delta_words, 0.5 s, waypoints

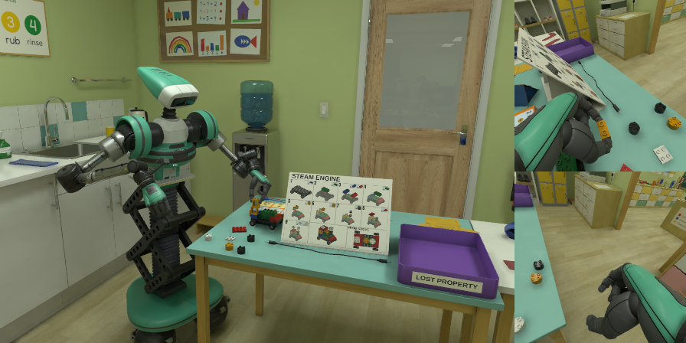R -325 503 1394, 38 91 17, 39 1 -92, 27, tips 15 18 124, 15 76 125, 6 44 74, -10 40 66, -22 39 59. L 0 509 1610, -23 88 -41, -85 2 53, 15, tips 15 -26 124, 15 -67 125, 7 -45 62, -10 -43 56, -22 -42 51. Base. Camera 655, 0 23 97, 100 -1 0

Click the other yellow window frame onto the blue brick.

R right 0 tipaway 0 open 1t500500500i500499500m500500500r500500500l501500500 L right 8 down 3 away 115 ccw 4 close 14t501482495i503518495m500501501r500500500l500500500 B500500500
